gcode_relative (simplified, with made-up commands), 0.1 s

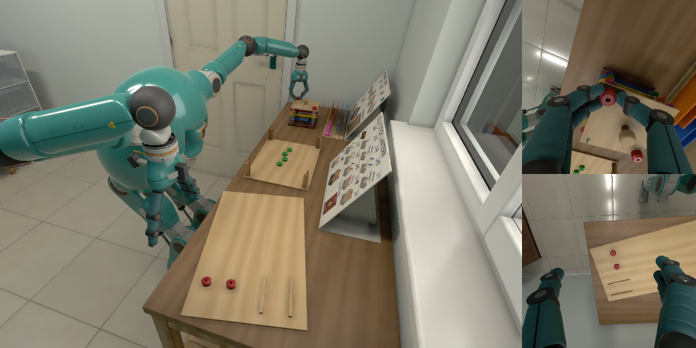R 365 -471 251, 0 0 -100, 0 100 0, 126, tips 0 -75 146, 12 74 147, -12 74 147. L 393 707 123, 1 0 -100, 93 37 1, 16, tips 0 18 145, 12 -15 146, -12 -16 146. Base. Camera 668 -838 666, -24 78 -57, 95 31 3

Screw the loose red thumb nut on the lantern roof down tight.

T2 G91 G1 X1.1 Y-0.9 Z-0.3 A0.1 B-0.4 C-12.2 S0.9
T2 M100 (thumb) 0.0 1.5 0.3
